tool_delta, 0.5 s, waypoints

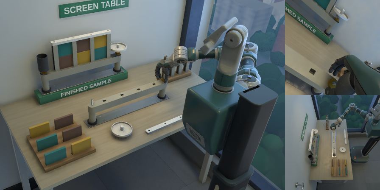R 178 942 1481, 1 100 -1, -57 1 82, 37, tips 12 18 125, 24 70 125, 6 70 125, -10 40 66, -21 39 59. Base. Camera 1073, 4 58 81, 100 -7 0

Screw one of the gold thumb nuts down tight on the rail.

R464490499499500500496t504505500i500501500m500500500r500500500l500500500 B500501502
